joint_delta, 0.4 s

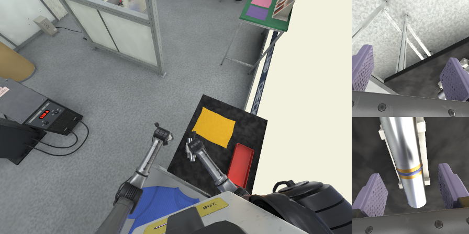R joints -17 2 -15 99 -2 -81 28, 263 -157 70, 0 0 -100, -23 -97 0, 72. L joints 12 3 -45 82 10 -89 43, 380 11 117, 0 0 -100, 0 -100 0, 94. Torso joints 631. Base. Camera 213 -18 954, 34 -11 -93, -31 -95 0

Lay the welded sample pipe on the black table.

R523494503398502580502490 B500500500
